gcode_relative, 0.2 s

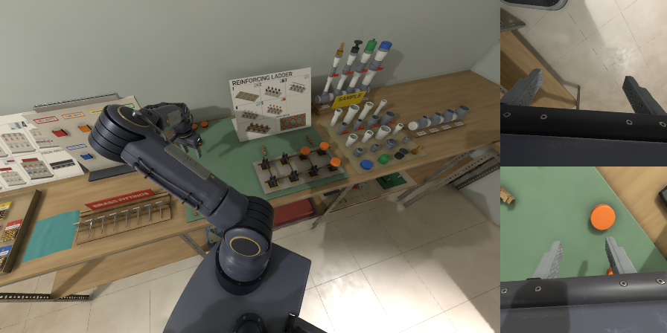R 459 -452 94, 0 0 -100, 100 3 0, 58. L 316 364 263, 0 0 -100, 0 100 0, 110. Base. Head -66 54. Camera 2 -66 745, 24 -53 -81, -91 -41 0

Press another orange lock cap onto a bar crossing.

T1 G91 G1 X22.2 Y12.2 Z-20.8 A-0.1 B0.2 C0.0 S57.6
T2 G91 G1 X0.4 Y0.2 Z-0.2
